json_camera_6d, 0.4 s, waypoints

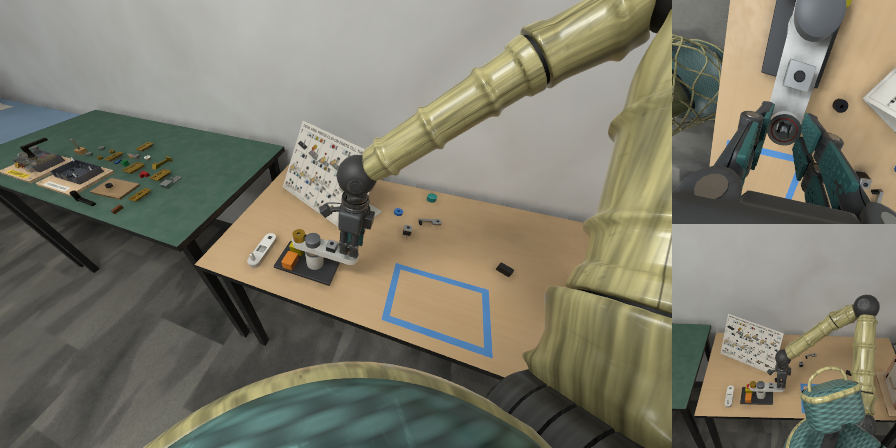R 44 58 704, 0 70 72, 37 -67 65, 34. Base. Head -16 45. Camera 698, 0 -71 -71
{"arm": {"position": [0.044, 0.058, 0.704], "rotation": [-0.931, -0.265, 0.252, 0.366, -0.665, 0.651], "gripper": 0.034}, "base": [0.000, 0.000, 0.000], "head": [-0.278, 0.786]}

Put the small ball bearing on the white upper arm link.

{"arm": {"position": [0.044, 0.065, 0.710], "rotation": [-0.931, -0.265, 0.252, 0.366, -0.666, 0.650], "gripper": 0.027}, "base": [0.000, 0.000, 0.000], "head": [-0.276, 0.786]}
